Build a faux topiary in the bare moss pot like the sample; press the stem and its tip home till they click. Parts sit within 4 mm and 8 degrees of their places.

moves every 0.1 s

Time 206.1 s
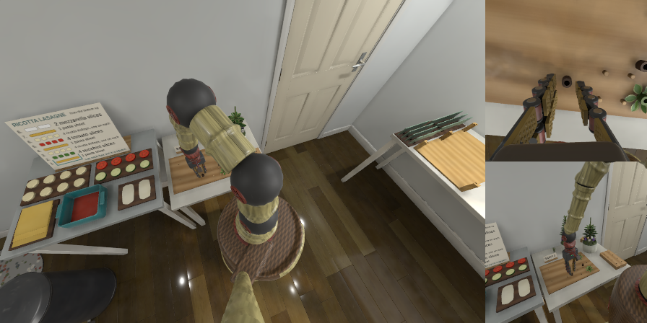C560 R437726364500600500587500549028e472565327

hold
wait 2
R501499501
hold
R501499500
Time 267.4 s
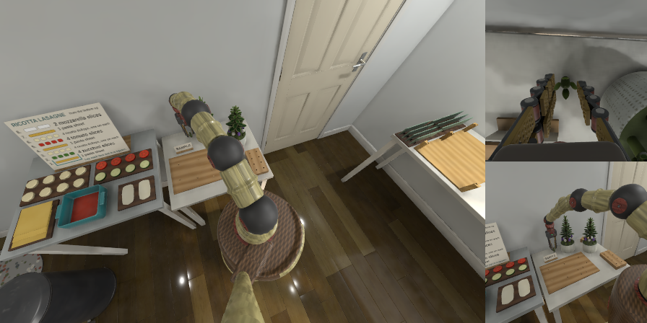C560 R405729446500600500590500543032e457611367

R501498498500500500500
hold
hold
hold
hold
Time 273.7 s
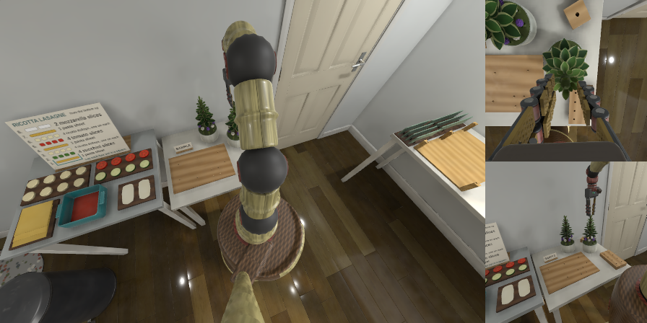C560 R489652438500600500592500538032e504550340

R501504498
R501500498
R501496498
R501495498
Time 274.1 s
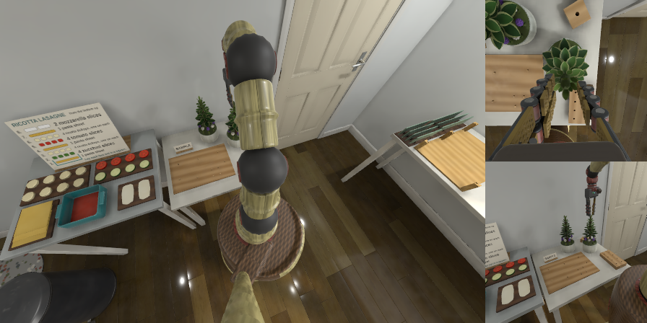C560 R489652437500600500592500538032e505549339

R501494498
hold
hold
R500494498501500500514
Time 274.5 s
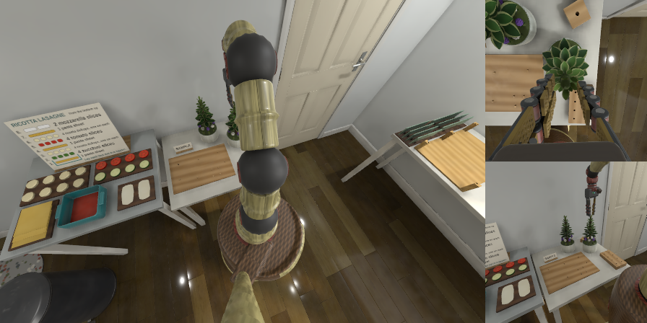C560 R489652437500600500592500538032e505549338

hold
hold
hold
hold
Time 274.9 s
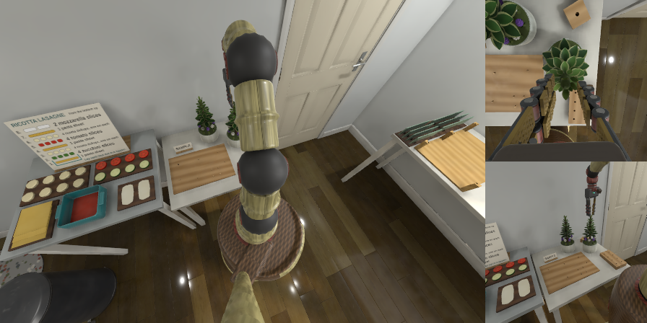C560 R489651437500600501592500538035e505549337

hold
hold
hold
R501497499
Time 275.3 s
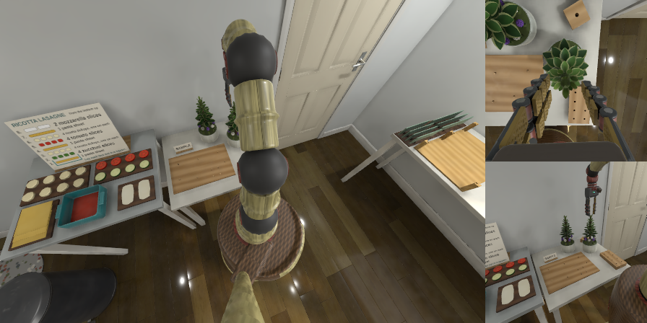C560 R489651437500600501592500538046e505549338

R501492498
R501487495500500500540
R502484490500500500540
R505481482500500500540
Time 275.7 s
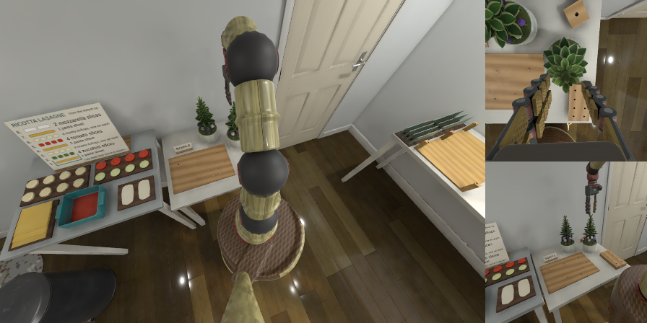C560 R489647435500600501592500538047e505547335

R508480472500500500540
R510480464500500500540
R510482460
R509485465
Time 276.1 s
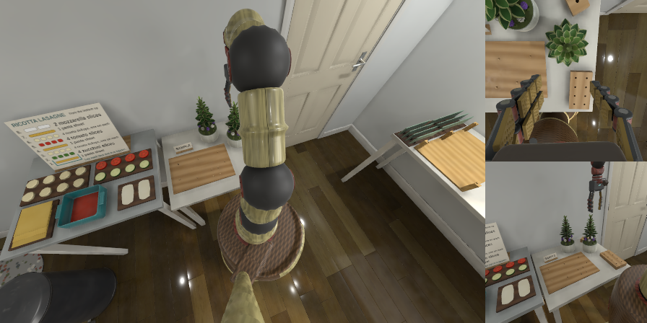C560 R493639422500600501592500538075e508540321

R508489473
R506494481
R503497489
R501497494
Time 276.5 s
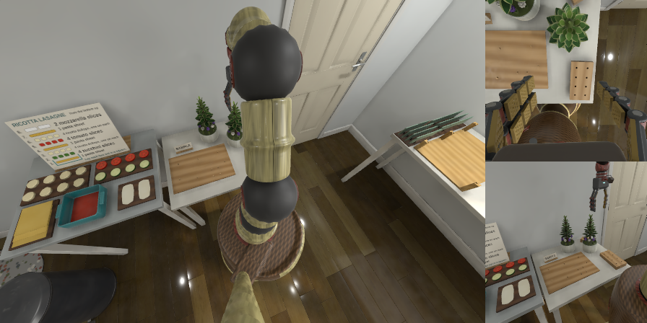C560 R495636414500600501592500538091e509537314

hold
hold
R501498498
hold
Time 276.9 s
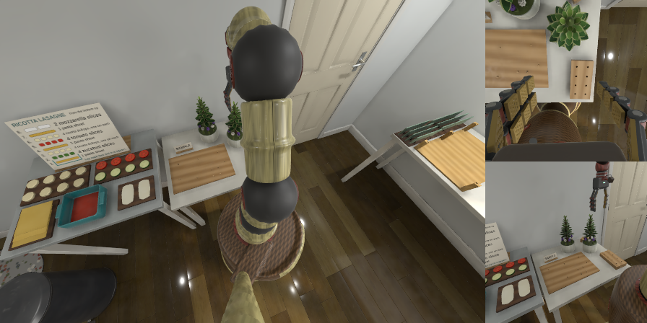C560 R496636413500600500592500538091e509537313

hold
hold
hold
hold
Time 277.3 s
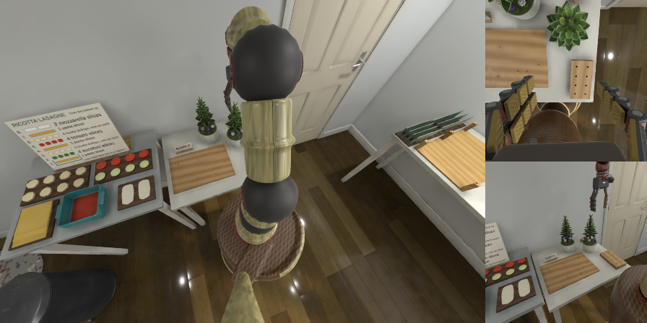C560 R496636413500600500592500538091e509537313

done
